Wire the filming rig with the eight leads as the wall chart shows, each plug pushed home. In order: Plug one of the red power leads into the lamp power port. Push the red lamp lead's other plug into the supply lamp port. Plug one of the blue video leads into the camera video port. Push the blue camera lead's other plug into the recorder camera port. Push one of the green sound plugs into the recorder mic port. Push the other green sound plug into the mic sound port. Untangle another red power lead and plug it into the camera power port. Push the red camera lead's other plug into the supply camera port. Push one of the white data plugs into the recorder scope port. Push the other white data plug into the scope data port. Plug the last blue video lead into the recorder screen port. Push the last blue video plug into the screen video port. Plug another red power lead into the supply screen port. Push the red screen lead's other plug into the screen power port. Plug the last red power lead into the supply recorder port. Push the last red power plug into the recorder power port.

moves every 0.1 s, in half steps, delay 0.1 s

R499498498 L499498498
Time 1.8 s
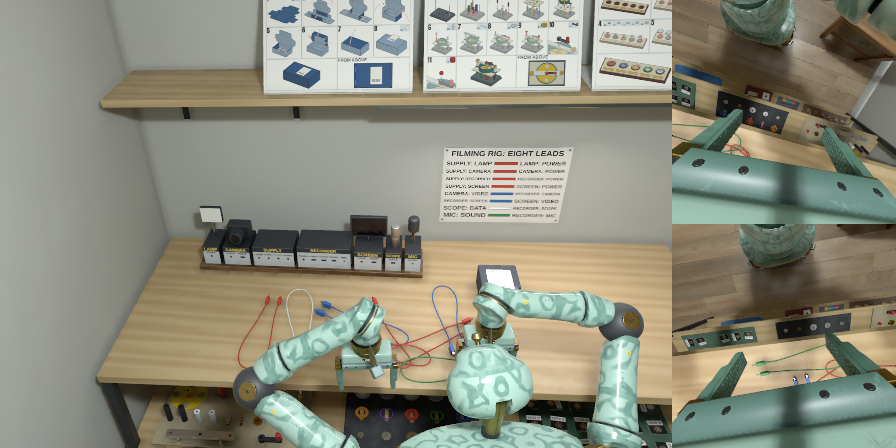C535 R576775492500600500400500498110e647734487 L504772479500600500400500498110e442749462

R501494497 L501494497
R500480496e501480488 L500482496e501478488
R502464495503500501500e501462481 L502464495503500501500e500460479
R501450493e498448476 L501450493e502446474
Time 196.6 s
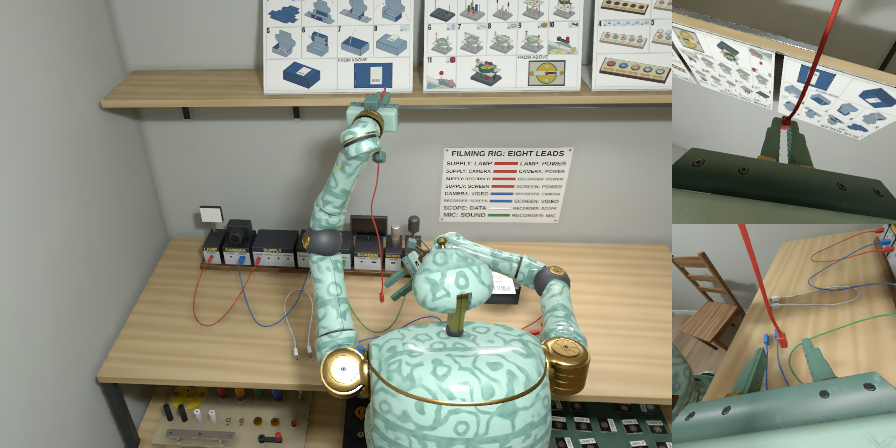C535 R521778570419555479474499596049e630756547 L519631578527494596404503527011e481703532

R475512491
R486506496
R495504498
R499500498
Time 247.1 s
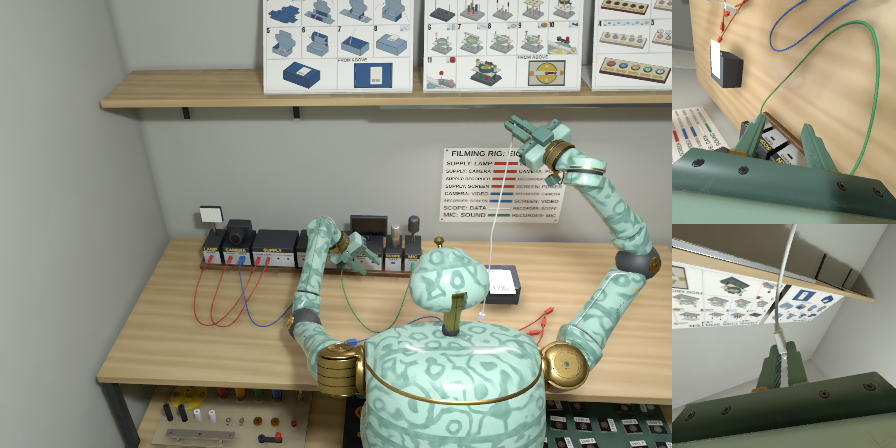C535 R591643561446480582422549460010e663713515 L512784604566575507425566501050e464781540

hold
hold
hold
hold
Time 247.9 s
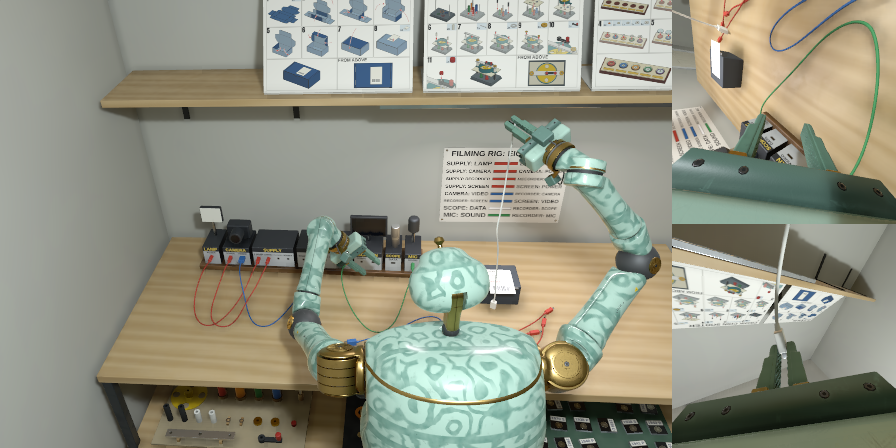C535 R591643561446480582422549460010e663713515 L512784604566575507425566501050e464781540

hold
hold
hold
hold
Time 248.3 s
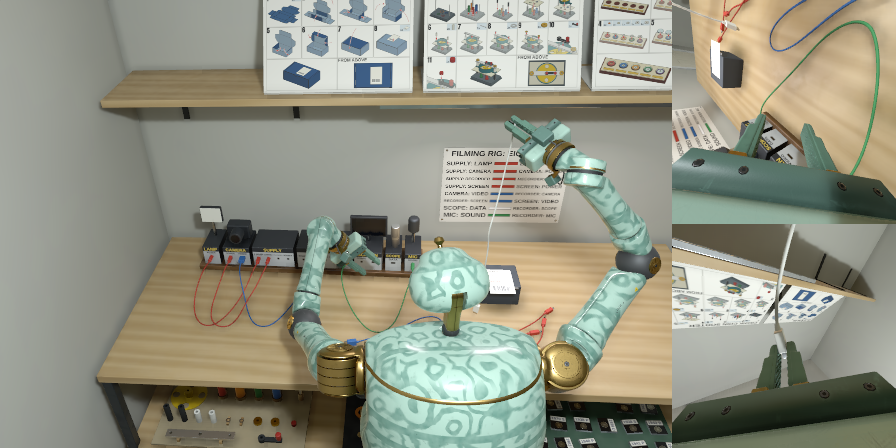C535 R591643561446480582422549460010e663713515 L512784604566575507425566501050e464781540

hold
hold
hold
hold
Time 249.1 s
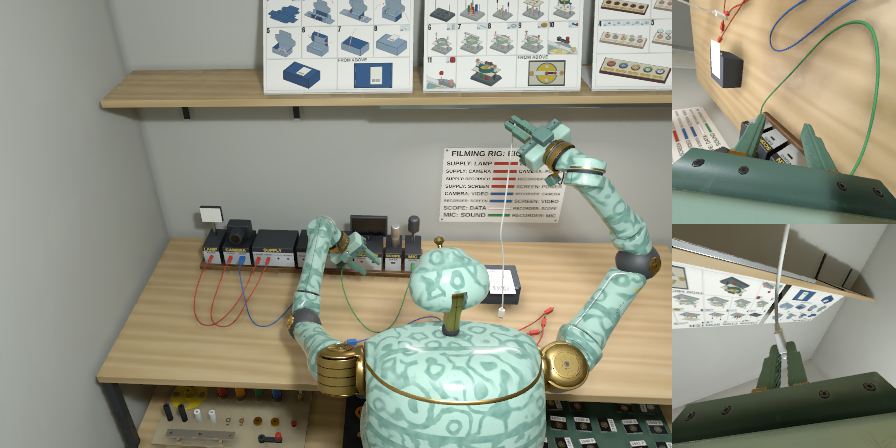C535 R591643561446480582422549460010e663713515 L512784604566575507425566501050e464781540

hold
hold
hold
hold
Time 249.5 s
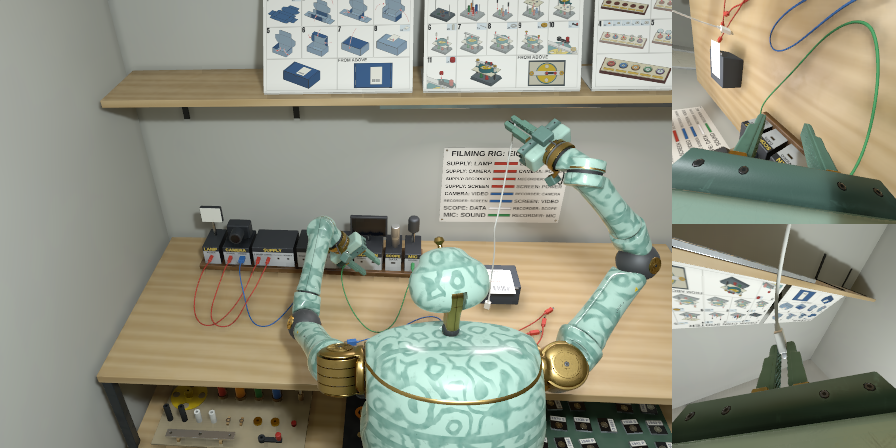C535 R591643561446480582422549460010e663713515 L512784604566575507425566501050e464781540

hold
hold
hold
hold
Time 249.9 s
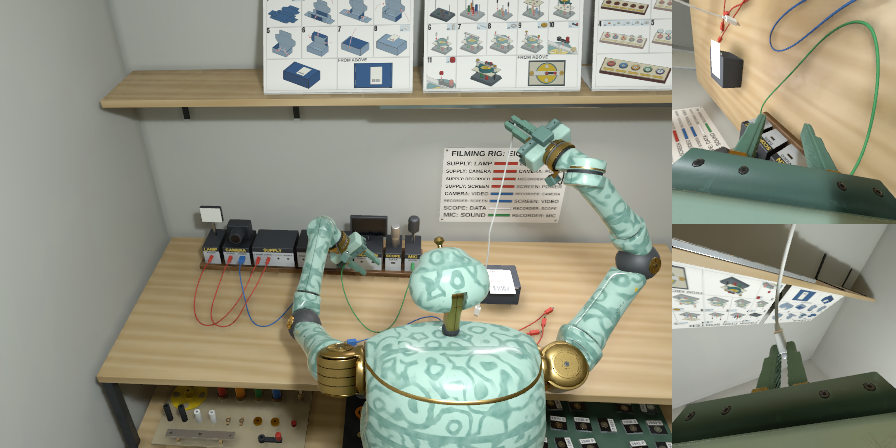C535 R591643561446480582422549460010e663713515 L512784604566575507425566501050e464781540

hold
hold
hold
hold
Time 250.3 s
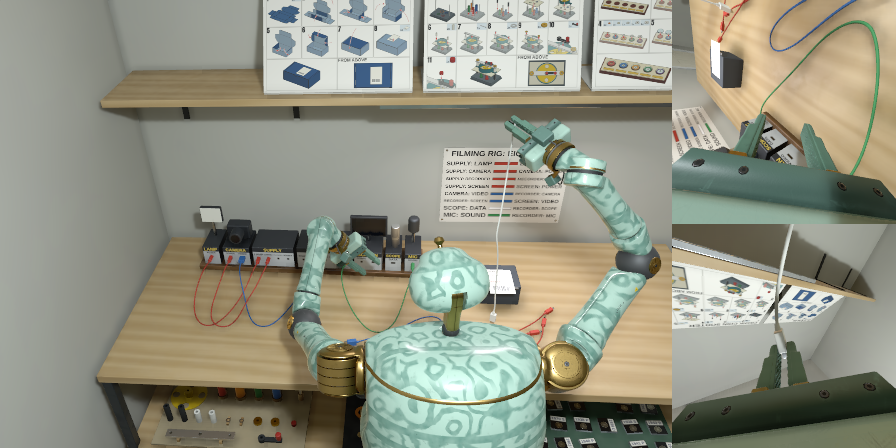C535 R591643561446480582422549460010e663713515 L512784604566575507425566501050e464781540

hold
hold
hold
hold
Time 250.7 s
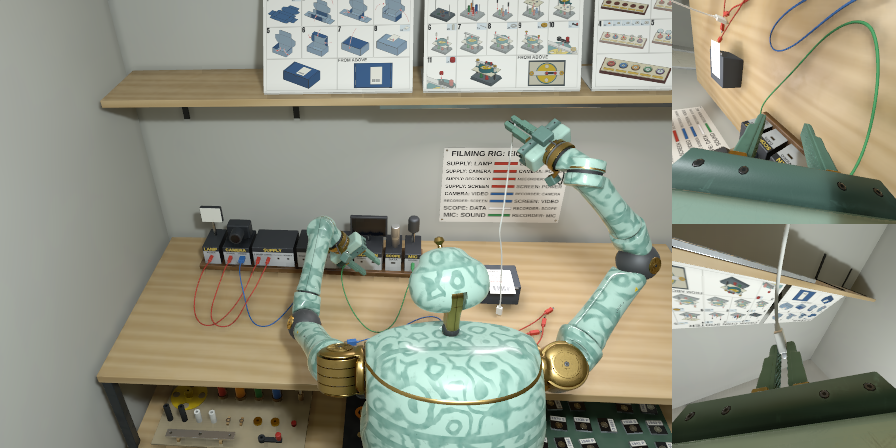C535 R591643561446480582422549460010e663713515 L512784604566575507425566501050e464781540

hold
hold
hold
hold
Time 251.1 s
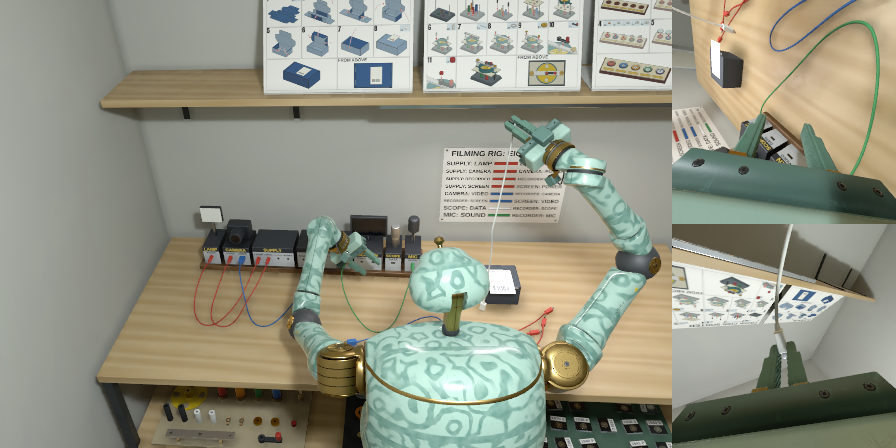C535 R591643561446480582422549460010e663713515 L512784604566575507425566501050e464781540

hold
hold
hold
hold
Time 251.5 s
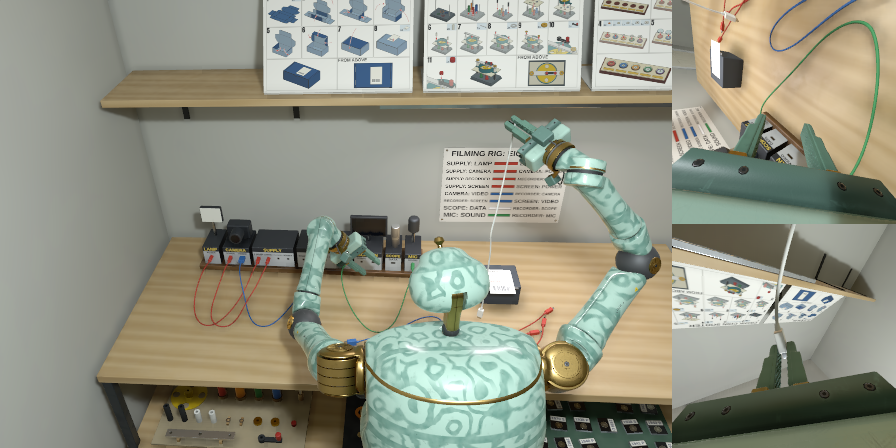C535 R591643561446480582422549460010e663713515 L512784604566575507425566501050e464781540

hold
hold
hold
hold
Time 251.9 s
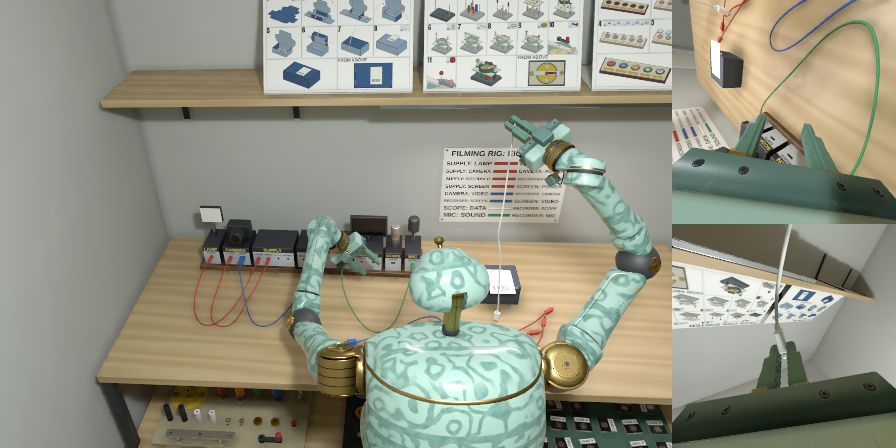C535 R591643561446480582422549460010e663713515 L512784604566575507425566501050e464781540

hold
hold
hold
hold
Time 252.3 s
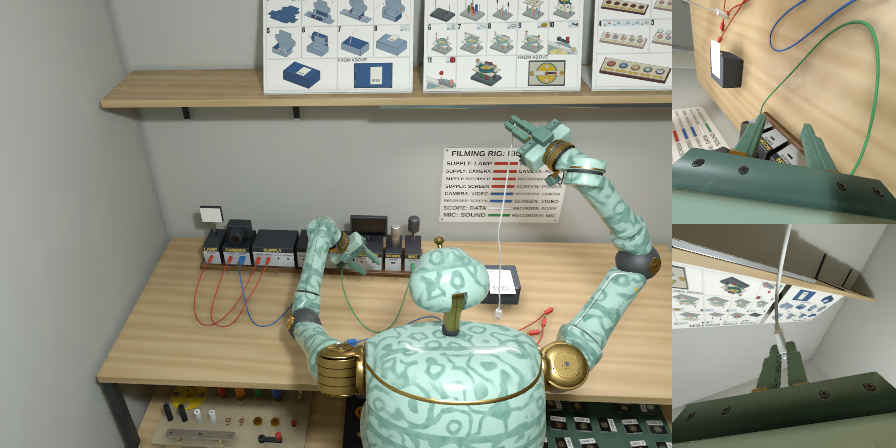C535 R591643561446480582422549460010e663713515 L512784604566575507425566501050e464781540

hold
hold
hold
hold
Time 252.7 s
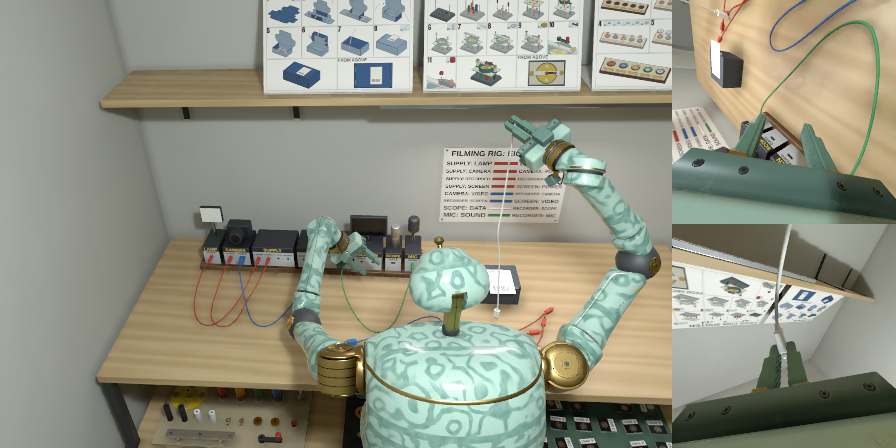C535 R591643561446480582422549460010e663713515 L512784604566575507425566501050e464781540

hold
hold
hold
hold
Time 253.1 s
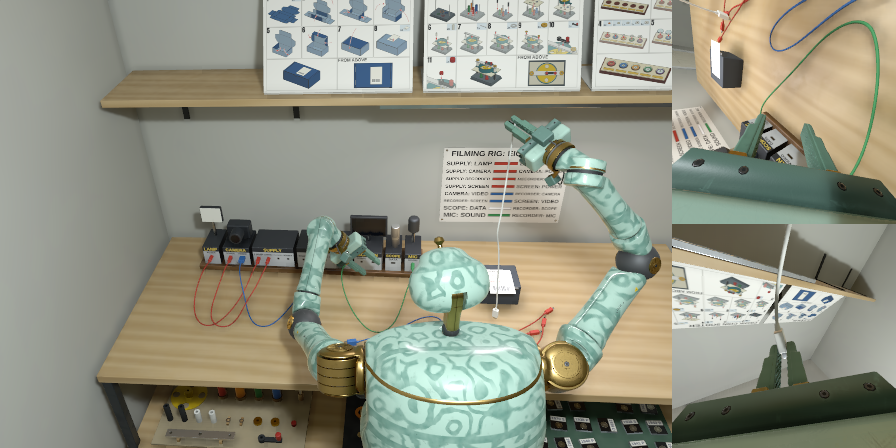C535 R591643561446480582422549460010e663713515 L512784604566575507425566501050e464781540

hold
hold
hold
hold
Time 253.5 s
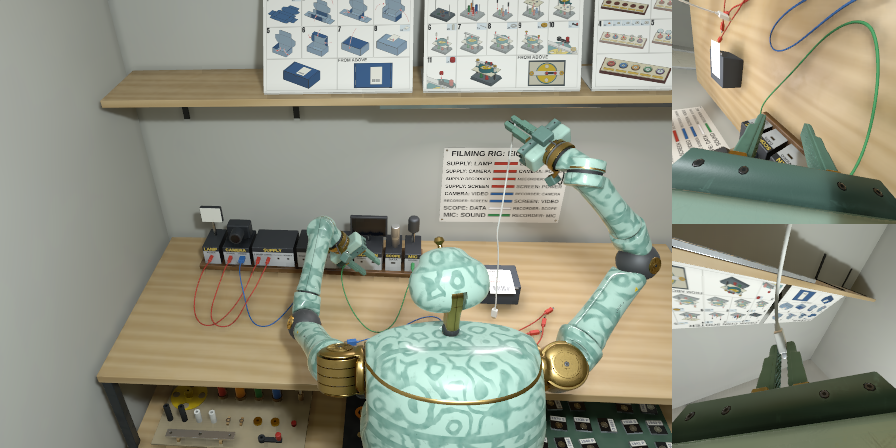C535 R591643561446480582422549460010e663713515 L512784604566575507425566501050e464781540

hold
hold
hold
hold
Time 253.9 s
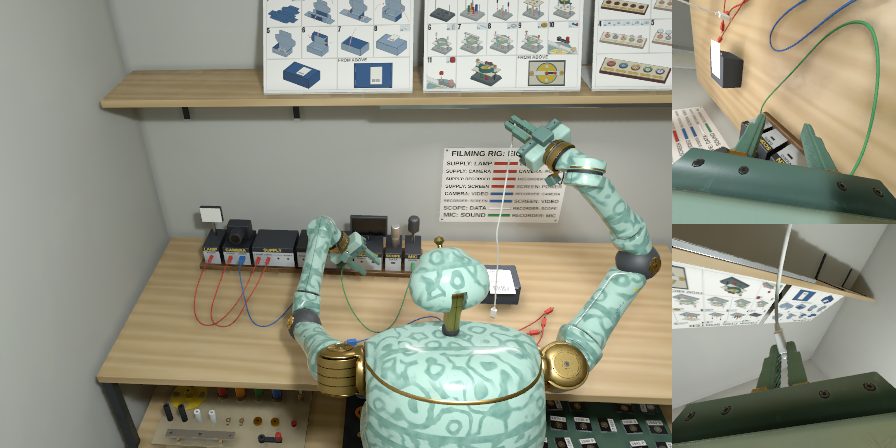C535 R591643561446480582422549460010e663713515 L512784604566575507425566501050e464781540

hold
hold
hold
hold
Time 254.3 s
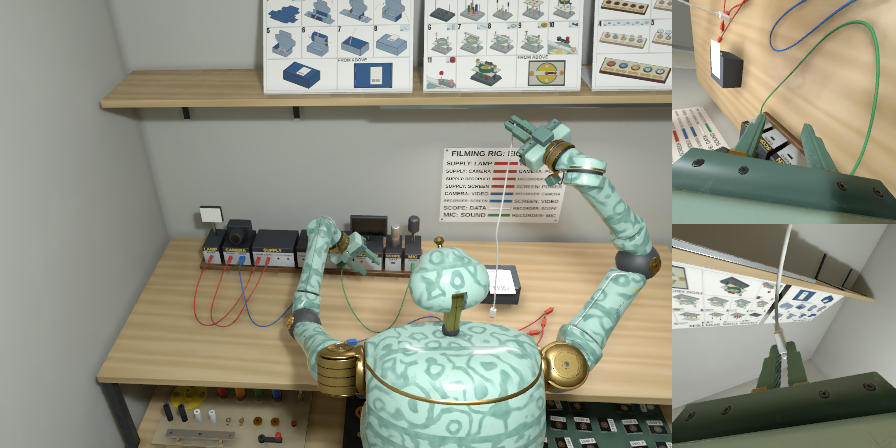C535 R591643561446480582422549460010e663713515 L512784604566575507425566501050e464781540

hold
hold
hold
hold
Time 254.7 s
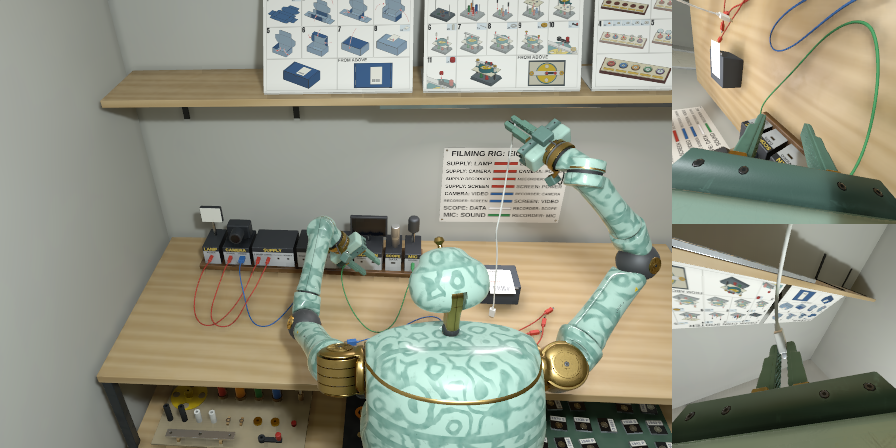C535 R591643561446480582422549460010e663713515 L512784604566575507425566501050e464781540

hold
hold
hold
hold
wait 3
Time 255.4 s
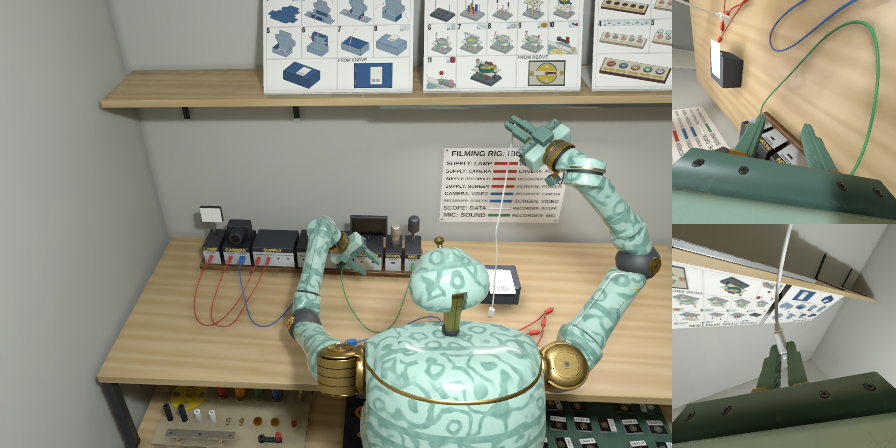C535 R591643561446480582422549460010e663713515 L512784604566575507425566501050e464781540

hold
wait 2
R498496505498502508500 L507498496494496501500
R497492515493506522500 L515498494485492501500
R495486532490514541500 L529498491470486503500
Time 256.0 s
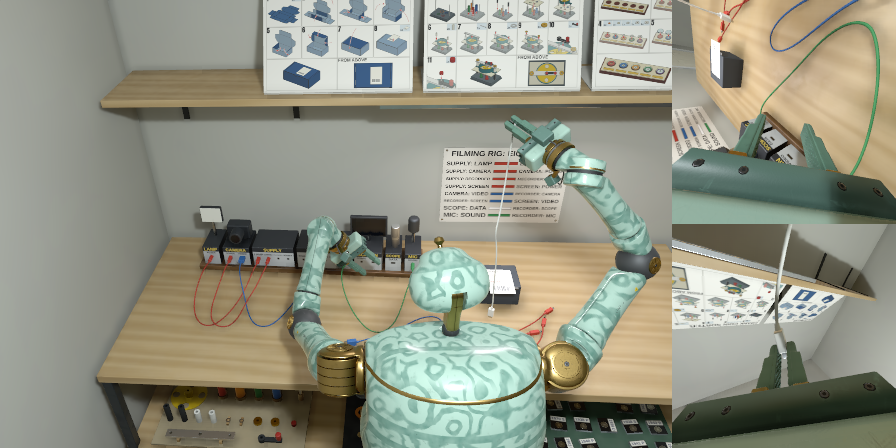C535 R591642561446480582421547460010e663713515 L513784604566575506425566499050e464781540

R495482546488520558500 L541500487457480500500
R494480553490524566500 L549498485450476495500
R495480550493526567500 L550496487450476491500
R495480550495526571500 L552492488450474486500
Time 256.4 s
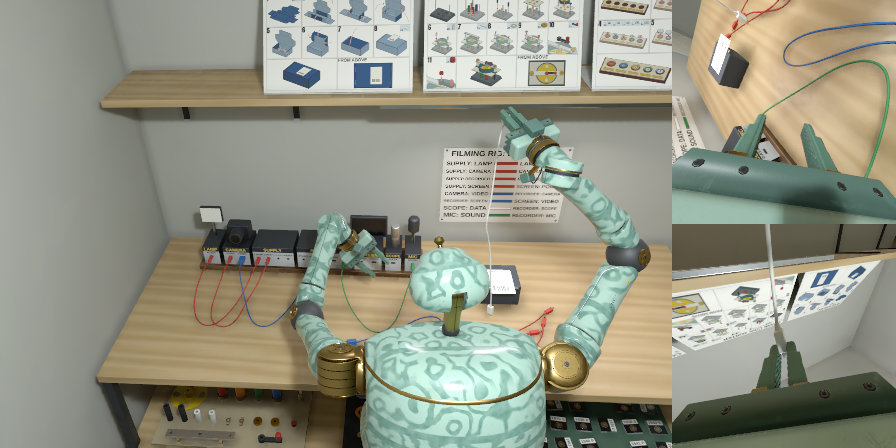C535 R590639570466471589406511467010e657710519 L521784602566575494427562471050e466776543

R496482548498528569500 L552492490449470482500e522506504
R498482547502530567500 L553490492449468477500e520522496
R497484545504530566500 L551490493452466474500
R497486540505530565500 L550490496451462472500
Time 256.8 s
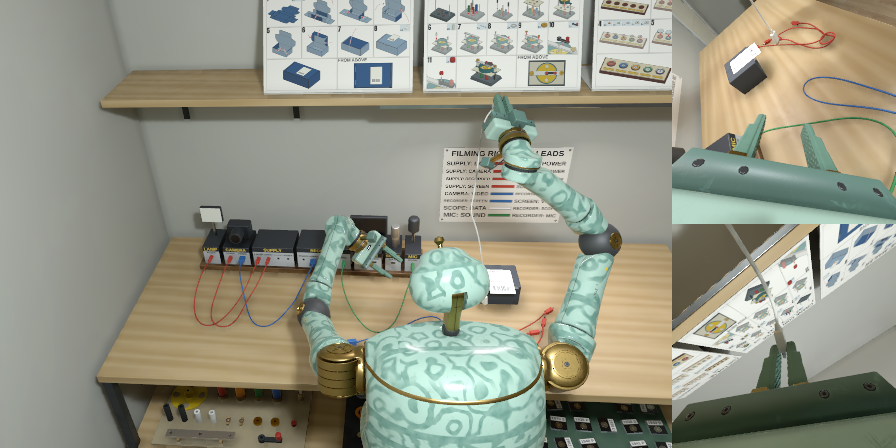C535 R589636582500466594409462486010e641705527 L532783600577561484445552435050e471776545

R497488538507528560500 L547488502448460471500
R497488529508524548500e415480507 L542490507447458476500
R499492523506520537500 L539492509445460482500
R499494514504516529500 L549498508450464486500
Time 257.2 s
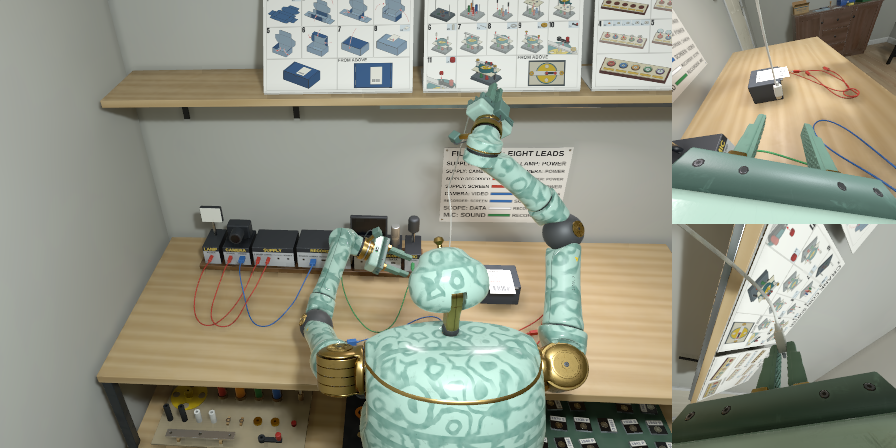C535 R588633591532470590431427500010e622701531 L542781600591540490477529407050e472784541

R499496512502512521500 L559506509458470486500
R501498506502506512500 L553510506475482491500
L539508502489492497500
L521504498
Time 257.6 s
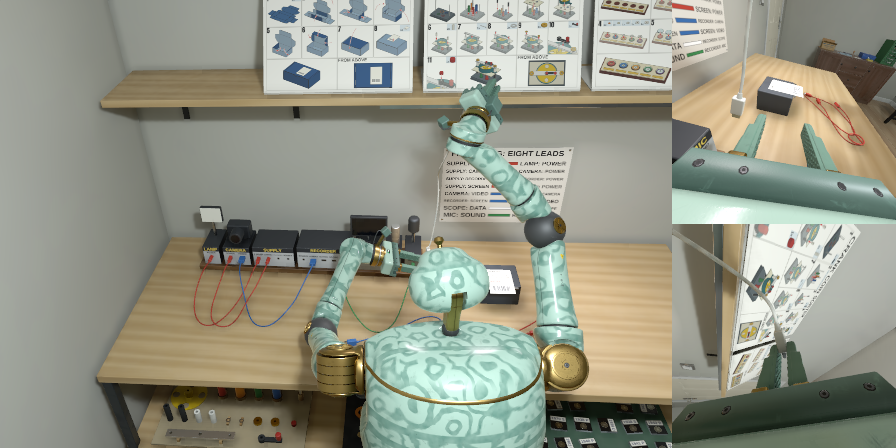C535 R588633594544475586445417504010e612699530 L553782602595530499499501400050e475789539

hold
R499498498
hold
hold
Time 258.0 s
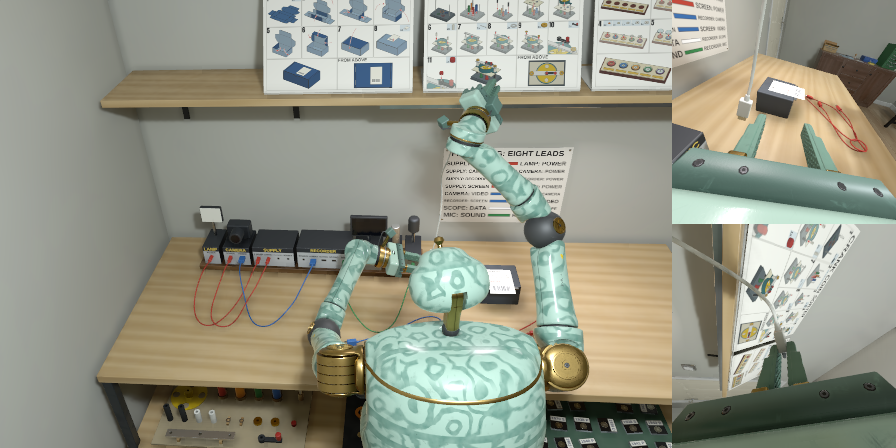C535 R588633594544475586445417504010e612699530 L556783602596530500500500400050e477789539

hold
hold
hold
hold
